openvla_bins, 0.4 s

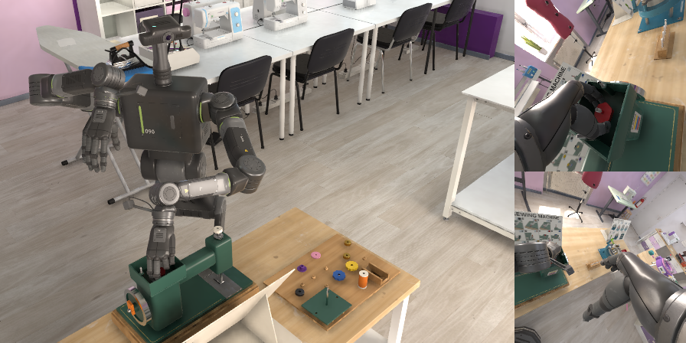R -414 -40 1494, 1 85 52, -17 52 -84, 96, tips 15 -12 123, 21 106 124, 4 106 125, -13 107 122, -28 104 102. L -282 284 1523, 1 85 52, 5 -52 85, 37, tips 15 -21 124, 24 -73 126, 6 -72 125, -10 -42 56, -22 -42 51. Base. Camera 1280, -1 -85 -52

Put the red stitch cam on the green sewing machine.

128 128 128 128 128 128 255 128 128 128 128 128 128 128 128 128 128 128 128 128 128 128 128 130 129 128 128 128 58 128 128 128 128 128 128 128 128 128 128 128 128 128 128 128 128 128 128
